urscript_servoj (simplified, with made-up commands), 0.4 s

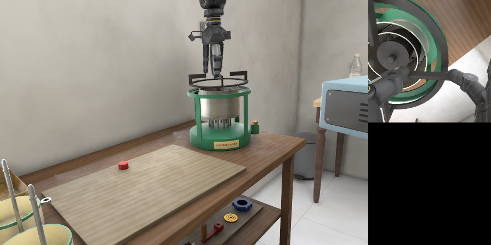R joints -12 39 -14 85 10 57 21, 811 36 275, 0 0 -100, 90 -43 0, 60, tips 0 -44 176, 30 102 174, 0 40 177, -30 102 174. Torso joints 542. Camera -122 626 358, 88 -41 -26, -44 -90 -6
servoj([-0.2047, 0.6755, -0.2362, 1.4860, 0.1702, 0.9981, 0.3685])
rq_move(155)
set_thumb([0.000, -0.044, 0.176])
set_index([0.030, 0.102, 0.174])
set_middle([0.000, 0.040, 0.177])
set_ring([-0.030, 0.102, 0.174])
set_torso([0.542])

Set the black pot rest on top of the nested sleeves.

servoj([-0.1926, 0.7113, -0.2275, 1.4713, 0.1767, 1.0178, 0.3613])
rq_move(180)
set_thumb([0.000, -0.009, 0.166])
set_index([0.030, 0.108, 0.170])
set_middle([0.000, -0.010, 0.158])
set_ring([-0.030, 0.108, 0.170])
